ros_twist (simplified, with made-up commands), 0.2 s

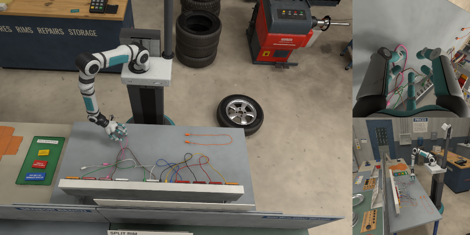R 405 -109 908, 13 63 -77, 70 49 52, 49, tips 0 -33 147, 31 -10 146, 19 26 146, -19 26 146, -32 -11 147. Base. Camera 1194 247 2393, -55 1 -84, -4 100 4

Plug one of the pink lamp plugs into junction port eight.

twist: {linear: {x: 0.121, y: -0.036, z: 0.053}, angular: {x: 0.05, y: 0.00, z: -0.74}}
gripper: {position: 0.049}
thumb: {thumb_x: 0.000, thumb_y: 0.000, thumb_z: 0.000}
index: {index_x: 0.000, index_y: 0.000, index_z: 0.000}
middle: {middle_x: 0.000, middle_y: 0.000, middle_z: 0.000}
ring: {ring_x: 0.000, ring_y: 0.000, ring_z: 0.000}
little: {little_x: 0.000, little_y: 0.000, little_z: 0.000}
cmd_vel: {linear: {x: 0.000, y: 0.000}, angular: {z: 0.00}}
